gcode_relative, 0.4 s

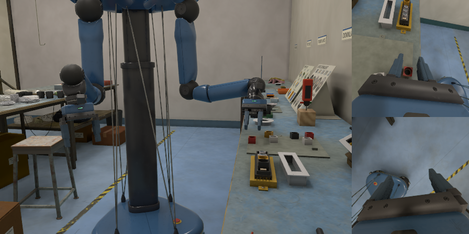R 463 -254 68, 21 9 -97, 42 -91 1, 94. L 445 371 72, 68 -41 -61, -51 -86 0, 38. Base. Camera 1495 -169 330, -96 22 -19, 23 97 -2

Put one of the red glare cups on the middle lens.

T2 G91 G1 X-8.9 Y4.1 Z-18.4 A0.0 B-0.1 C-0.4 S38.2
